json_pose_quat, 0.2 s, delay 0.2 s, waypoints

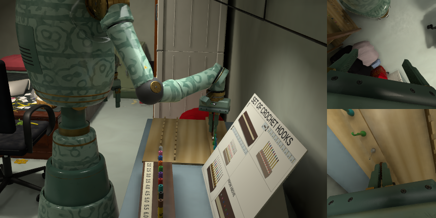R 378 -415 60, 0 0 -100, -55 83 0, 5. L 300 211 20, 0 0 -100, 0 100 0, 110. Base. Camera -597 -1326 566, 59 74 -31, 78 -62 2
{"right": {"position": [0.378, -0.415, 0.060], "rotation": [0.002, -0.288, 0.958, 0.001], "gripper": 0.005}, "left": {"position": [0.300, 0.211, 0.020], "rotation": [0.001, 0.000, -1.000, 0.000], "gripper": 0.110}, "base": [0.000, 0.000, 0.000]}

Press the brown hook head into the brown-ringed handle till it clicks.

{"right": {"position": [0.349, -0.434, 0.117], "rotation": [0.001, -0.285, 0.958, 0.003], "gripper": 0.000}, "base": [0.000, 0.000, 0.001]}
